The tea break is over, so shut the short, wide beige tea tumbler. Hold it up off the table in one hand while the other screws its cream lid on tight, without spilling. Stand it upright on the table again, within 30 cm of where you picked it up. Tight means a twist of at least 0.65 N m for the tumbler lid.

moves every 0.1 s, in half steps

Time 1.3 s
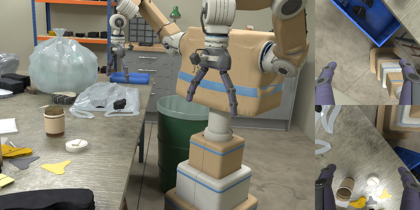C517 R460574601500600500567500426126t500426646i500574647e477486652 L538558453500600500433500574126t500575646i500426647e588487480

R502498500 L504498501
R502498502
R493496505495504503500
R476498509491508507500
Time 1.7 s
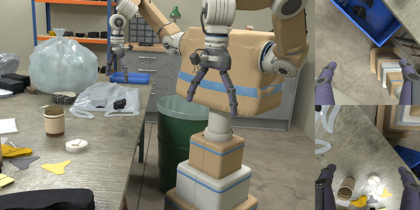C517 R458574601499600498566499424126t500426646i500574647e476486653 L538558453500600500433500574126t500575646i500426647e588487480

R459500516484512510500e502520539
R444504526478516513500e506530557
R434510533473520516500e504546569
R428522536471524518500e501562575
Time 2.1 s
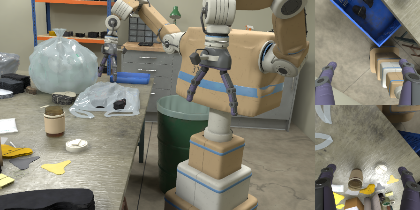C517 R447575605491598485558493419126t500426646i500574647e477493665 L538558453500600500433500574126t500575646i500426647e588487480

R428536536471524518500e499580575
R433550530473522518500e494596568
R439568517473520516500e488614557
R452582497476516515500e480624538
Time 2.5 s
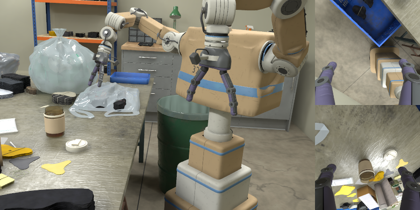C517 R431588610476591466545479413126t500426646i500574647e476513679 L538558454500600500433500574126t500575646i500426647e588487480

R466590471482510515500e473628516
R480592442488502514500e463628489
R494590416492494515500e455628465
R505580398496488516500e454612445
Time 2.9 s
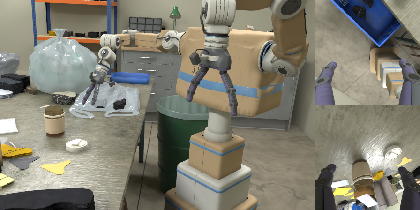C517 R427607597468585458548476415126t500426646i500574647e470538678 L538558453500600500433500574126t500575646i500426647e588487480

R513558383499482520500e452586426
R522544382503478523500e454568414
R525526386506476525500e457548411
R523512398508476525500e463534412
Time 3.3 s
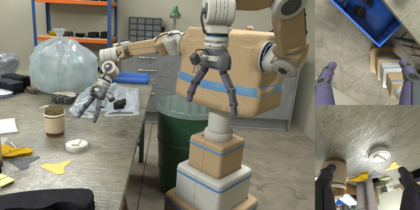C517 R430616573463581454563486424126t500426646i500574647e461553662 L538558453500600500433500574126t500575646i500426647e588487480

R519502416506480525500e473520423
R516498434505484521500e479510438
R513494453504488517500e487506452
R510494473504492511500e491502468
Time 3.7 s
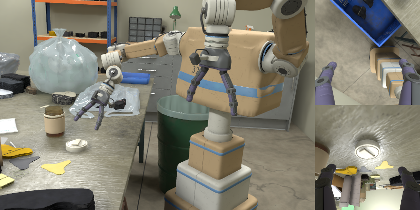C517 R433616561457577453572499431126t500426646i500574647e456555649 L538558453500600500433500574126t500575646i500426647e588487480

R506494489
R503496496500498502500
hold
hold
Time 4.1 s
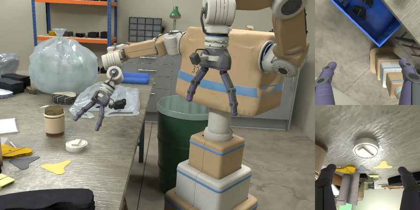C517 R433616560456576453573500432126t500426646i500574647e456555647 L538558453500600500433500574126t500575646i500426647e588487480

R504496501
hold
R504500501t500509500i500491500
R502512500t500512500i500488500
R502526502t500511500i500489500
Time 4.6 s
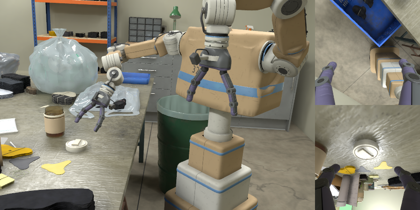C517 R433618560456577453573500432111t500436646i500563647e456556648 L538558453500600500433500574126t500575646i500426647e588487480

R502540502t500502500i500499500
R502548502t500502501i500494501
R502552502t500499500i500497500
R500548500t500502499i500497499
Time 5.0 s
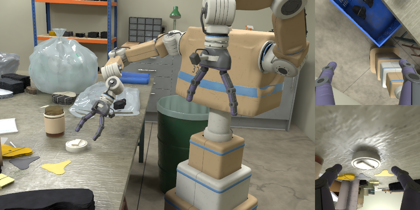C517 R433628560456577453573500432104t500438647i500559647e458560649 L538558453500600500433500574126t500575646i500426647e588487480

R495542495t500503499i500499499
R488536488500502500500i500501500
R479524479t500503501i500494501
R474514470t500501500i500499500
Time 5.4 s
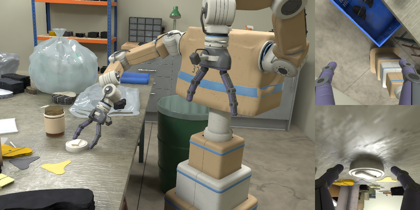C517 R429635557456577453573500431098t500442647i500556647e459565646 L538558453500600500433500574126t500575646i500426647e588487480

R476504472t500501500i500497500
R483500479i500500499
R492498489t500504500i500497500
Rt500504500i500496500
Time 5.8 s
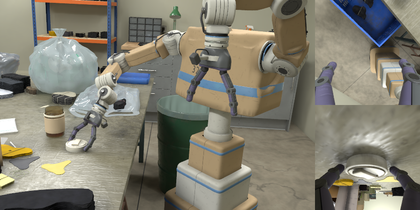C517 R426636553456577453573500431093t500444646i500554647e458566641 L538558453500600500433500574126t500575646i500426647e588487480

R500496498t500504500i500496500
Rt500503500i500496500
R500496498i500496500
R500498498t500498500i500496500
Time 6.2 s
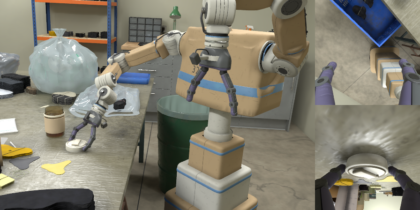C517 R425636552456577453573500431087t500447646i500550647e458566641 L538558453500600500433500574126t500575646i500426647e588487480

Rt500499500i500499500
R500496500t500505500i500494500
Rt500509500i500488500
Rt500509500i500486500
Rt500510500i500484499
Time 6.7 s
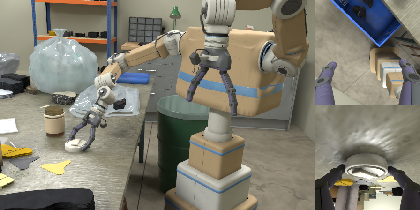C517 R425636552456577453573500431084t500448646i500548647e458566641 L538558453500600500433500574126t500575646i500426647e588487480

Rt500511500
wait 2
R504494501
hold
R504494501
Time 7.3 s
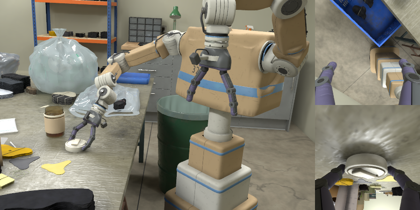C517 R425636552456577453573500431083t500448646i500548647e458566641 L538558453500600500433500574126t500575646i500426647e588487480

hold
hold
R502486500
R500472502500498500500
R497452504
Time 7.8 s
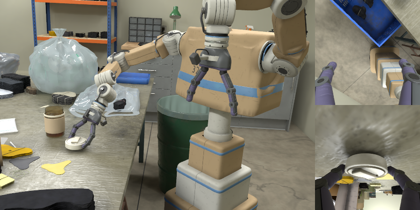C517 R425634553456577453573500432083t500448646i500548647e458565641 L538558453500600500433500574126t500575646i500426647e588487480

R495436505500498500500
R492414511500496500500e485454508
R490402515500494500500
R483396520500494500500
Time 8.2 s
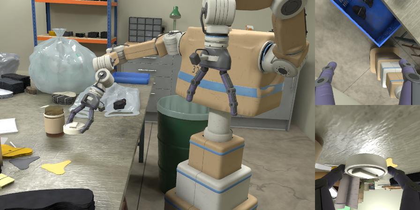C517 R423618554458577452575500434083t500448646i500548647e455557644 L538558453500600500433500574126t500575646i500426647e588487480

R478402525500494500500
R469418534502492500500
R457434546502490500500
R443458558500490500500
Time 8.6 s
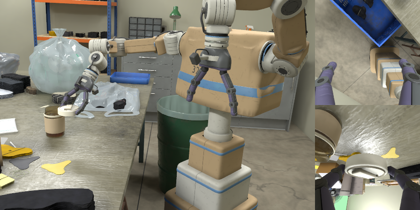C517 R415600563461577449579500439083t500448646i500548647e455548650 L538558453500600500433500574126t500575646i500426647e588487480

R435476569500490500500
R433492573500492500500
R437502570500492500500
R445506561
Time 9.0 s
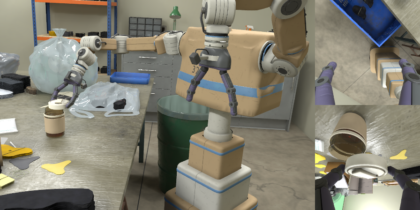C517 R403600575464577447582500443083t500448646i500548647e457545658 L538558454500600500433500574126t500575646i500426647e588487480

R456504548500496502500
R471502532
R483502522
R492500511
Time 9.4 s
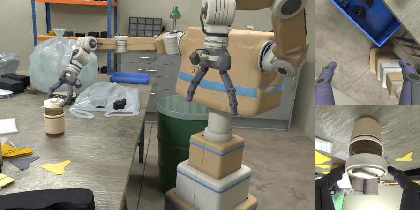C517 R395601583465577446584500445083t500448646i500548647e458545660 L538558453500600500433500574126t500575646i500426647e588487480

hold
hold
R504496499
hold
hold
R504496499
hold
R504496499
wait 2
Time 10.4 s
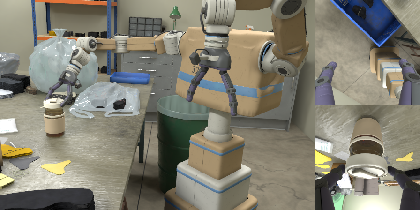C517 R395601583464577446583500445083t500448646i500548647e458545660 L538558453500600500433500574126t500575646i500426647e588487480

R504498501
R504502501
R502506502
R502506502
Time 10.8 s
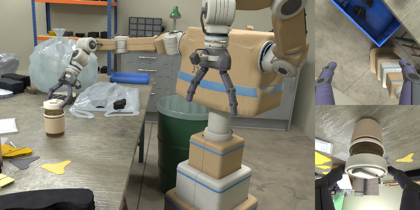C517 R395602583464577446583500445083t500448646i500548647e458546660 L538558453500600500433500574126t500575646i500426647e588487480

R504508501
R504508501
R502508500
R502506500
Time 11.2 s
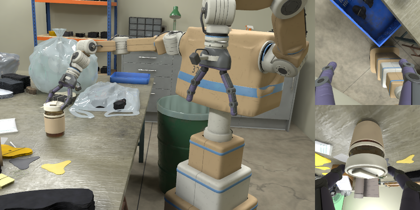C517 R395605583464577446583500445083t500448646i500548647e458546660 L538558453500600500433500574126t500575646i500426647e588487480

R504508501
R504508501
R504508501
R502506500
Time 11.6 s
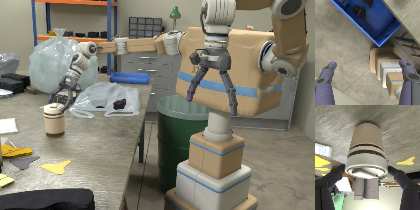C517 R395607583464577446583500445083t500448646i500548647e458547660 L538558453500600500433500574126t500575646i500426647e588487480

R502506500
R504506501
hold
R504496501
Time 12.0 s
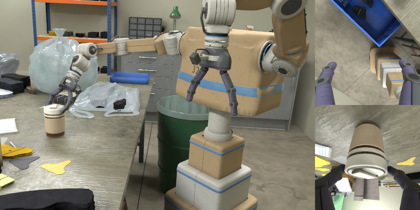C517 R395608583464576446583500445083t500448646i500547647e459548660 L538558453500600500433500574126t500575646i500426647e588487480

hold
hold
hold
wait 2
R504496501498500502500t500508500i500490500
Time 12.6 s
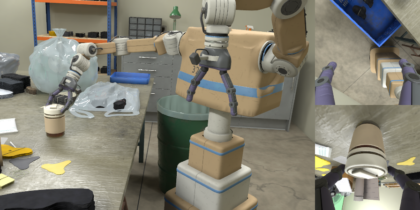C517 R395608583464576446583500445083t500448646i500547647e458548660 L538558453500600500433500574126t500575646i500426647e588487480

R504496501495500503500t500502500i500497500
R504498501493500505500t500499500i500501500
R504498501491500505500t500497500i500503500
R504504501489500506500t500495500i500505500
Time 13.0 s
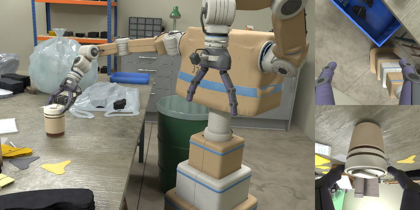C517 R395608583462572442583500445088t500445646i500550647e460548662 L538558453500600500433500574126t500575646i500426647e588487480

R502512500486498510500
R502518500482498513500t500499500i500504500
R504524501477500517500t500504500i500499500
R504526501473500518500t500505500i500499500
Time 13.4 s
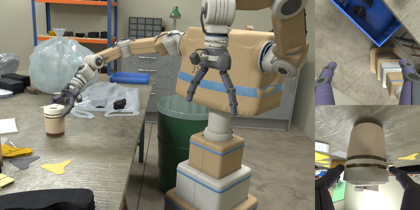C517 R395612583457562435584500445093t500443646i500553647e463550667 L538558453500600500433500574126t500575646i500426647e588487480

R504526501471500518500
R502528500473500518500
R502526500475500519500
R502522500477500517500
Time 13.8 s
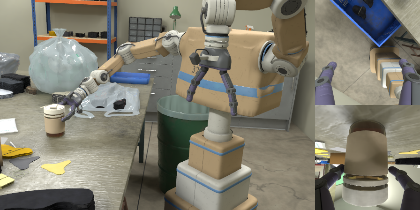C517 R394619583451542424584500446089t500447646i500552647e465557668 L538558453500600500433500574126t500575646i500426647e588487480

R502514500482500513500
R504508501
Rt500503500i500495500
R502498500
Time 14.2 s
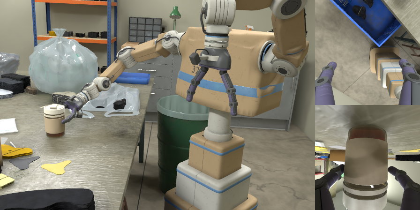C517 R395621583449535421584500446085t500448646i500550647e467562667 L538558453500600500433500574126t500575646i500426647e588487480

Rt500503500i500495500
R502500498t500498500i500495500
Ri500495500
Ri500495500
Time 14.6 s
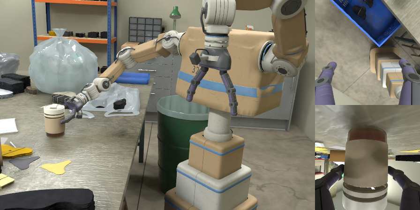C517 R394621583449535421584500446081t500448646i500545647e467563666 L538558453500600500433500574126t500575646i500426647e588487480

Rt500502500i500499500
Rt500514500i500484499
Rt500525498i500467494
Rt500532495i500455487
hold
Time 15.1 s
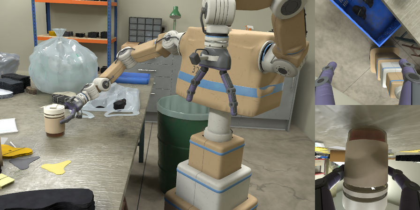C517 R394622583449535421584500446075t500452646i500543647e467563666 L538558453500600500433500574126t500575646i500426647e588487480

Rt500532495i500454486
R504496501
hold
hold
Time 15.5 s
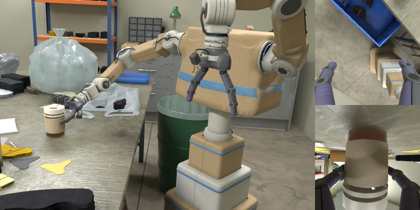C517 R394622583449535421584500446075t500452646i500543647e467563666 L538558453500600500433500574126t500575646i500426647e588487480

R504490499 L500502514500494500500t500489500i500511500
R508484497 L494508529500488500500t500492503i500511504e499498504
R515476492500498502500 L486516551500480502500t500498500i500502500e500498502
R524470487498494502500 L480520570500474502500t500499499i500502499e495500503
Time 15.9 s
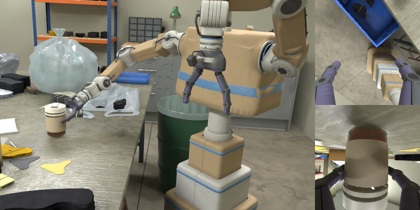C517 R396619582450535421585500447075t500452646i500543647e467561667 L535560461500600500426500567117t500568647i500434648e589487480

R537466481498492500500 L473526585500466500500t500500498i500499498e487506504
R546464474500490500500 L470528593502462500500t500498499i500501499e473510504
R559466468500486500500 L467530598502460500500t500495501i500507501e468512511
R571468460500482500500 L469532599502458502500t500483503i500526503e463510519
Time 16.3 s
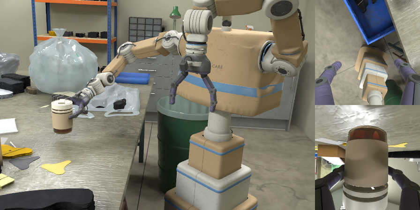C517 R407613576456535417589500453075t500452646i500543647e467557670 L528567480501600500411501545107t500563647i500439648e585488482

R584472454500480500500 L469532601500458502500t500496501i500506501
R590474449500478502500 L467530598500458502500t500489500i500516500
R597482448500476502500 L468530596502458500500t500508498i500487497
R597486446500476500500 L470528591502458500500t500508498
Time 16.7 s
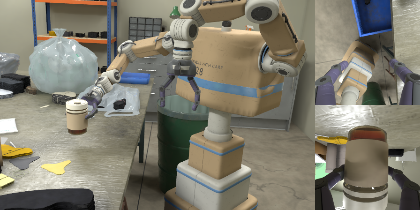C517 R425610566469535412594501467075t500452646i500543647e467555672 L521573500501600499401501517095t500558647i500447648e575491487

R597490446498476500500 L476524577502458502500
R599490444498476500500 L480520568502458502500e464510535
R599492446500476500500 L487514549502458500500e473506532
R597492444500476500500 L491508533500458500500
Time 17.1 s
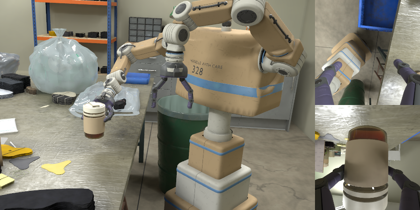C517 R445609555484535408599500483075t500452646i500543647e467558669 L516578513501600500401500487109t500563646i500438647e568494493

R597494444500476500500 L497504518500446500500
R597492444500476500500e489524466 L501500506500432502500e493504503
R599492446500476500500 L504498499502414502500e500500500
R599490446500474500500 L504496499502402502500e500498502
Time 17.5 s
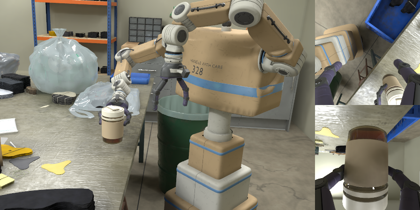C517 R465608543500535406600500500075t500452646i500543647e465563663 L516578514500600500420500439109t500563646i500438647e566495494

R599492446500476500500 L504498499500394500500
R595490445500476500500 L502498500500394500500e495502505
R599494444500476500500 L504498501500392500500e497498506
R597492444500476500500 L504496501500392500500e499498504
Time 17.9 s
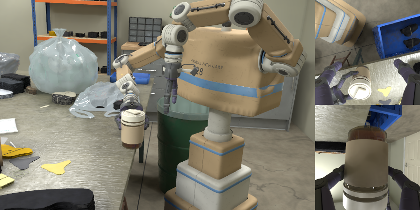C517 R486607532516535408599500517075t500452646i500543647e463571652 L516578514500600500484500401109t500563646i500437647e566495494

R597492446500476500500 L504498499500392500500e498502502
R593492447500478500500 L504498499500394500500e496506501
R588492450500478500500 L502498500500390500500e497500504
R577492459500482500500 L502498500500394500500
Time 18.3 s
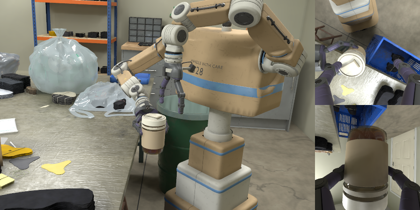C517 R504607521530535411595500532075t500452646i500543647e464577638 L516578514500600500556500417109t500563646i500437647e566495494

R566494465500484500500 L504498501500394500500e498500502
R553494471500488500500 L504498501500398502500
R542494478498490500500 L504496501500406502500e502498502
R531496484500492500500 L504498501502420500500
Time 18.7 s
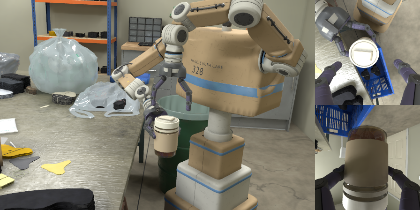C517 R514606516537534414592500540075t500452646i500543647e465580628 L516578514500600500596500472109t500563646i500437647e566495494

R520496491 L504498501502432500500
L502498500500444500500e496506497
R502496500 L504498501500462500500
L504496503500476500500
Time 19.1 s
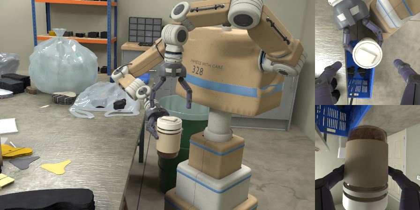C517 R516606515538535414591500541075t500452646i500543647e465580626 L516578514500600500600500507109t500563646i500437647e566496494

L504498501500488500500
Le501496504
hold
hold
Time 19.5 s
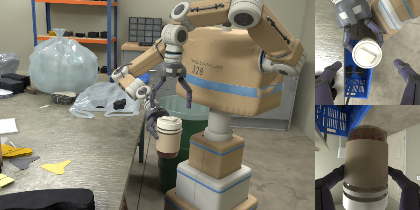C517 R516606515538535414591500541075t500452646i500543647e465580626 L516578514500600500599500511109t500563646i500437647e566495494

L504514501t500494500i500505500
L502534498
L502550498i500505500
L503554496t500498500i500503500
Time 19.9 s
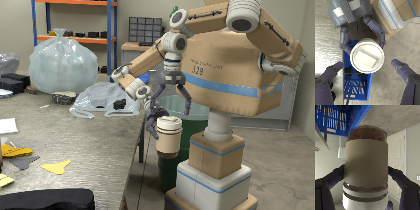C517 R515606515538535414591500541075t500452646i500543647e465580626 L515586514501600500599499511099t500558646i500443646e564499492

L504546499
L504532501t500500501i500505501
L504516501t500495501i500513501
L502508500t500497500i500505500
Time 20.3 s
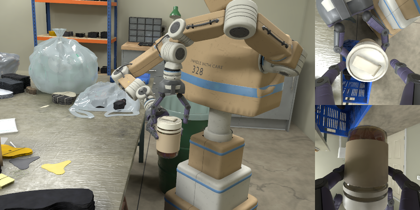C517 R516606515538535414591500541075t500452646i500543647e465580626 L516592514500600500599500511088t500555647i500450647e562504491

Lt500497499i500503499
L504500501t500498499i500497499
L504500499t500497500
Lt500496500i500498500
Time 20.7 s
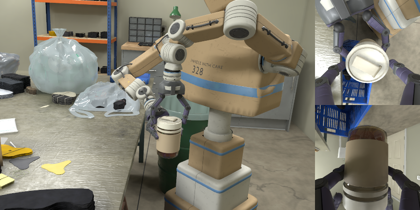C517 R516606515538535414591500541075t500452646i500543647e465580626 L516593514500600500599500511087t500552646i500448646e562504491

Lt500496500
Lt500499500i500504501
L502498500t500495500i500512500
Lt500489500i500520500
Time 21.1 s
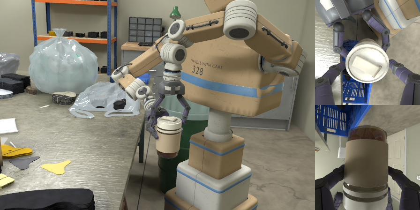C517 R515606515538535414591500541075t500452646i500543647e465580626 L515593513500600500599500511084t500550646i500450647e562504490

Lt500486500i500521499
L504498501
L506498501t500484499i500521498
L508496501
